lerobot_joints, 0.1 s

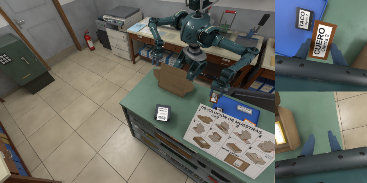R joints 98 6 -103 88 82 -66 54, 490 81 990, 30 17 -94, 52 -86 1, 36. L joints 104 121 -105 107 78 -79 28, 234 616 960, 15 12 -98, 65 -76 1, 54. Torso joints 433. Base. Camera 936 984 1786, -16 -62 -76, -93 36 -10
{"right_j1.pos": 97.8, "right_j2.pos": 5.8, "right_j3.pos": -103.3, "right_j4.pos": 87.7, "right_j5.pos": 81.6, "right_j6.pos": -65.6, "right_j7.pos": 54.2, "right_grip.pos": 33, "left_j1.pos": 103.6, "left_j2.pos": 120.5, "left_j3.pos": -104.6, "left_j4.pos": 106.7, "left_j5.pos": 78.0, "left_j6.pos": -79.3, "left_j7.pos": 28.0, "left_grip.pos": 49, "t1.pos": 432.9, "forward.pos": 0.0, "left.pos": 0.0, "turn_left.pos": 0.0}

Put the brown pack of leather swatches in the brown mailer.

{"right_j1.pos": 97.8, "right_j2.pos": 5.8, "right_j3.pos": -103.3, "right_j4.pos": 87.7, "right_j5.pos": 81.6, "right_j6.pos": -65.5, "right_j7.pos": 54.2, "right_grip.pos": 33, "left_j1.pos": 104.1, "left_j2.pos": 119.7, "left_j3.pos": -105.5, "left_j4.pos": 116.2, "left_j5.pos": 76.9, "left_j6.pos": -81.0, "left_j7.pos": 35.9, "left_grip.pos": 47, "t1.pos": 433.1, "forward.pos": 0.1, "left.pos": -0.2, "turn_left.pos": 0.0}
